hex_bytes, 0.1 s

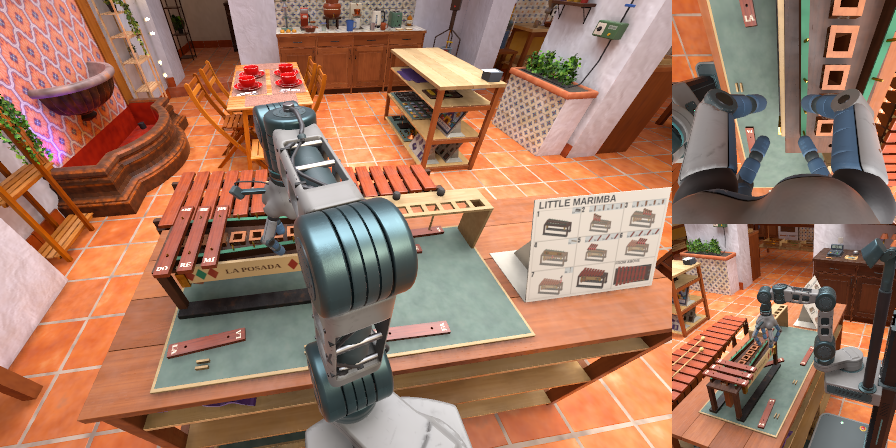R -95 452 443, -1 100 0, 61 0 79, 68, tips 0 -44 158, 44 0 157, 0 43 157, -43 0 157. Base. Head -8 43. Camera 723, 0 68 73, 100 0 0

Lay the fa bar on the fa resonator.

6E585B7FC800800800929800800800800800800800800800800800800800800800800800
